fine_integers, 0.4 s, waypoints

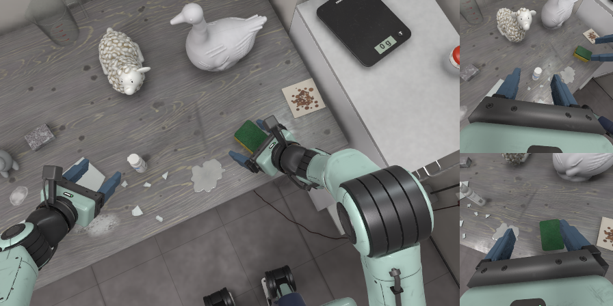R 433 -112 103, 61 35 -71, 49 -87 0, 91. L 446 216 209, 55 -49 -68, -67 -74 0, 63. Camera 199 24 1018, 23 -9 -97, -34 -94 0
43341,-11185,10337,-26436,-6950,-10942,9091,44573,21600,20870,24662,-9438,10835,6282

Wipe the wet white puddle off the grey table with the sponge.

42473,-15507,8075,-26546,-6789,-10934,9391,43361,23457,30811,26363,-6504,11431,6282
